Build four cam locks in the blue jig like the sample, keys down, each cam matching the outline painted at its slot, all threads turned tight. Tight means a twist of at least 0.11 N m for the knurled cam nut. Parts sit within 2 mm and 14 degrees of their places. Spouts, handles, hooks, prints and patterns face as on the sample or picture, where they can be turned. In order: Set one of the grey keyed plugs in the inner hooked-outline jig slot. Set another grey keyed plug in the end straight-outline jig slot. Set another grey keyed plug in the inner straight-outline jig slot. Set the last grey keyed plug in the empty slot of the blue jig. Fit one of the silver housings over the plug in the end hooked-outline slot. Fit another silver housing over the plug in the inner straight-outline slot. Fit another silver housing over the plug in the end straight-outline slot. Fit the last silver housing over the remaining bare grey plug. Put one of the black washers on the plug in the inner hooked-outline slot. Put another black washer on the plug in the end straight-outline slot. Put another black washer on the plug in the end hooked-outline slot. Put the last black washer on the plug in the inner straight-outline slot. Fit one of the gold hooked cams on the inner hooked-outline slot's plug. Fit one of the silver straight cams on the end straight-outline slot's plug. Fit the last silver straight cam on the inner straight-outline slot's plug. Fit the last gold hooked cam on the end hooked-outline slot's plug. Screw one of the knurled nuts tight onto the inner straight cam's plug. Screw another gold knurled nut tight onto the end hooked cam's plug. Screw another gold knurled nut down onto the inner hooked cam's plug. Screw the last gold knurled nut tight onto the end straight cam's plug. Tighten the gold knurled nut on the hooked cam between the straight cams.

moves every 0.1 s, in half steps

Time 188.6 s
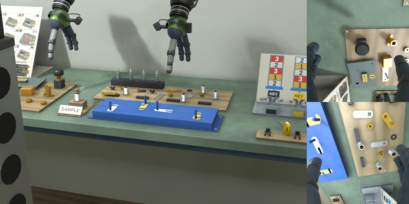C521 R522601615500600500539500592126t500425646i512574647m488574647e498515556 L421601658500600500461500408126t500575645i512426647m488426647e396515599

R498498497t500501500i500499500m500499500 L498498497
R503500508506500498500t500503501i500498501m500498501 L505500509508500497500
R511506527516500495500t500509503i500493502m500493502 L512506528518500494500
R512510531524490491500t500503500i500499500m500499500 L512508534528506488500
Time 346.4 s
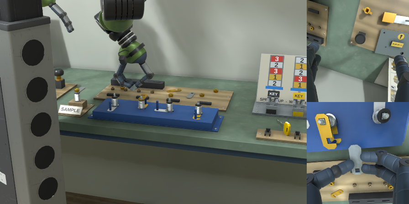C521 R485619606501600501404500527009t500486629i512512630m488512631e486538530 L412582654514599498402515510126t500575645i512426647m488426647e383530576

R405470405499494502500
R421494421
R444516441
R467522466i500496498
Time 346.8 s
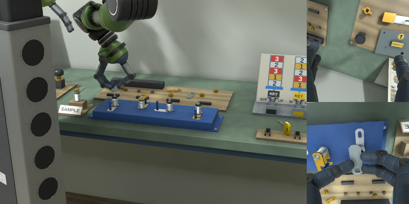C521 R472616593501600501403500524009t500486629i512512630m488512631e492536523 L412582654514599499402515510126t500575645i512426647m488426647e383530576

hold
hold
hold
hold
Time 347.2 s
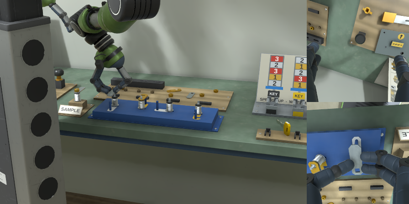C521 R470619591500600500403500524009t500486629i512512630m488512631e492536523 L412582654514599498402515510126t500575645i512426647m488426647e383530576

hold
R498504499500506500500
R498508499500510500500
R498510499500510500500
R498512499
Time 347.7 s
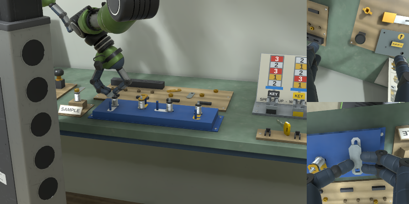C521 R470620591500600500404500528009t500486629i512512630m488512631e492536524 L412582654514599498402515510126t500575645i512426647m488426647e383530576

R500514500
R500516500
R500514500
R500512500
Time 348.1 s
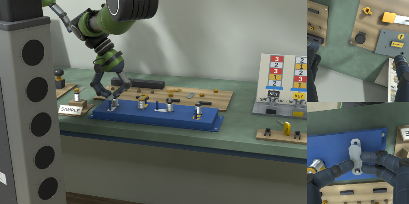C521 R470622591500600500404500529009t500486629i512512630m488512631e491537525 L412582654514599498402515510126t500575645i512426647m488426647e383530576

R500510500
R500508500
hold
hold
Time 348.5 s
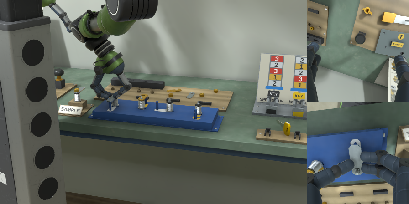C521 R470623591500600500404500529009t500486629i512512630m488512631e491537525 L412582654514599498402515510126t500575645i512426647m488426647e383530576

hold
hold
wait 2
Ri500497499
Rt500503499i500498500m500497499
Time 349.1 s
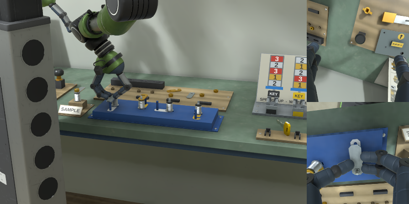C521 R470623591500600500404500529009t500486629i512512630m488512631e491537525 L412582654514599498402515510126t500575645i512426647m488426647e383530576

Rt500499500i500501500m500501500
Rt500498500i500502500m500502500
Rt500497500i500503500m500503500
Rt500495500i500505500m500505500
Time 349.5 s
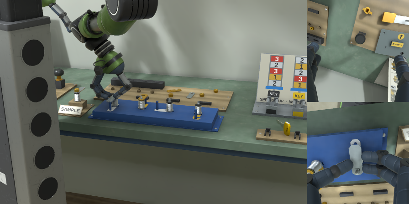C521 R470623591500600500404500529013t500484629i512514631m488514631e491537525 L412582654514599498402515510126t500575645i512426647m488426647e383530576

Ri500506500m500507500
Rt500496501m500505500
hold
hold
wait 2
